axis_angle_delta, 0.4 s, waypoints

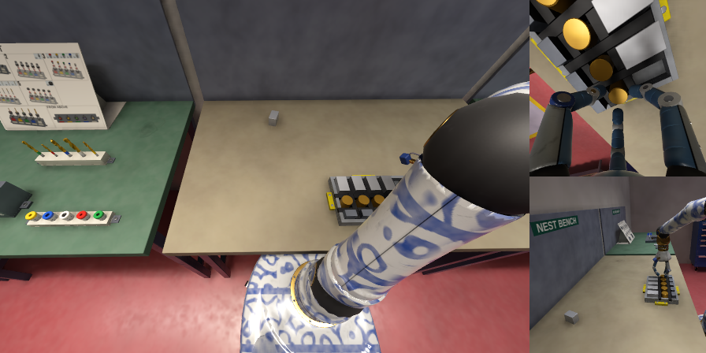R 288 -285 920, -3 1 -100, 52 -85 -2, 39, tips 0 -27 146, 23 14 146, -24 14 147. Base. Head 0 55. Camera 12 151 1416, 57 0 -82, 0 -100 0

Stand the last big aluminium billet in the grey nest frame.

position: 9.8 9.4 3.4; rotation: 0.07 -0.42 -0.91 3.6; gripper: 4.7; thumb: 0.0 -0.4 0.1; index: 0.5 0.2 0.0; middle: -0.4 0.2 0.0
base: 0.0 0.0 0.0
head: -0.1 -0.1
